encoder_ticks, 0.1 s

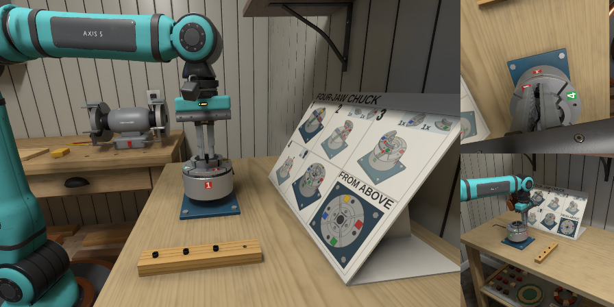R joints 9 -5 100 0 84 -103, 604 -85 1000, 0 0 -100, -100 -7 0, 9. Camera 646 -569 1134, 2 96 -28, 100 -3 -4
2149,1996,3191,2046,3003,875,9

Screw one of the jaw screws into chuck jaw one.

2145,1994,3209,2049,2987,878,0
